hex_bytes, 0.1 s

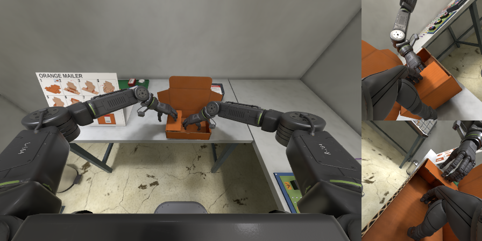R 65 585 403, -1 100 1, -99 -1 13, 64, tips 13 1 104, 18 76 106, 3 79 105, -10 76 102, -23 76 91. L -71 516 413, 10 99 0, -99 10 -1, 72, tips 12 3 104, 18 -82 105, 3 -81 105, -10 -82 102, -23 -82 89. Base. Head 0 52. Camera 1450, 0 78 62, 100 0 0

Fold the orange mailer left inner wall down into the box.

8008008008008008002F280181580F8008008008008008008008008008008008007E482586D7C5806844198800800800800800800800800800800800800800800800800800800800800
